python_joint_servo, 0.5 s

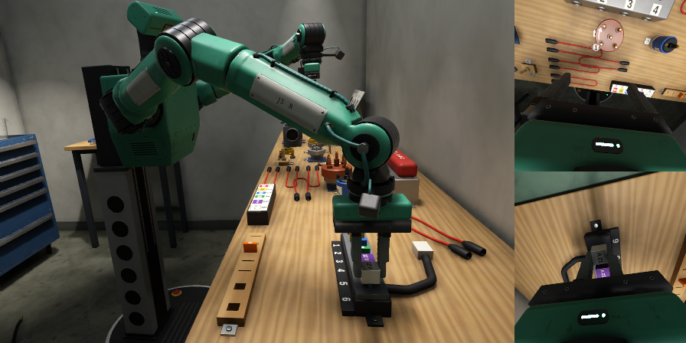R joints -65 140 7 51 154 -62 -112, 667 -635 70, 0 0 -100, -100 -1 0, 27. L joints 109 18 -89 85 -72 98 -111, 587 21 297, 0 0 -100, 0 -100 0, 110. Torso joints 623. Base. Camera 581 -1149 377, -16 95 -26, 99 15 -7
right.servo_j([-1.132, 2.445, 0.128, 0.897, 2.690, -1.076, -1.956])
right.gripper.move(0.027)
left.servo_j([1.903, 0.311, -1.559, 1.488, -1.264, 1.708, -1.942])
left.gripper.move(0.110)
torso.move(0.623)
base.move(0.000, 0.000, 0.000)

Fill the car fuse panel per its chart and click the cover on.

right.servo_j([-1.082, 2.391, 0.228, 0.920, 2.550, -1.140, -1.898])
right.gripper.move(0.000)
left.servo_j([1.907, 0.314, -1.557, 1.493, -1.261, 1.711, -1.938])
torso.move(0.622)
base.move(0.000, 0.000, 0.001)
